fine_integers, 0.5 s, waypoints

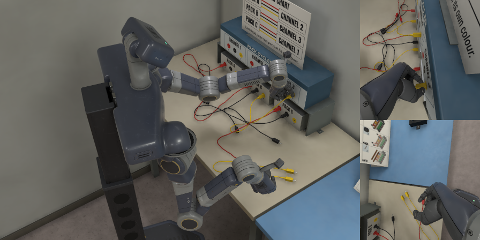R 422 -208 1030, 52 73 -44, 18 -60 -78, 13, tips 16 27 124, 15 67 125, 7 43 74, -10 40 66, -22 39 59. L 688 163 1029, 68 -17 -72, 38 -75 54, 1, tips 13 -36 123, 17 -58 126, 7 -45 62, -10 -43 55, -22 -42 51. Base. Camera -100 -1095 2266, 16 71 -69, 96 -28 -6
42203,-20843,103028,-20959,1090,-7068,1333,1561,2687,12381,1518,6707,12533,660,4334,7427,-998,4045,6606,-2173,3911,5914,68774,16309,102933,24603,8114,8876,88,1326,-3583,12294,1672,-5844,12591,661,-4497,6243,-1019,-4321,5538,-2199,-4170,5090,0,0,0

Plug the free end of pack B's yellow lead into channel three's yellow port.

42164,-20920,103025,-20987,1149,-7212,1373,1623,2757,12384,1523,6762,12486,650,4357,7375,-1000,4045,6617,-2157,3872,5861,68371,16092,102963,24621,8117,8807,1193,1346,-2706,12330,1557,-6822,12543,661,-4497,6443,-1019,-4221,5738,-2133,-4097,5121,-10,27,0
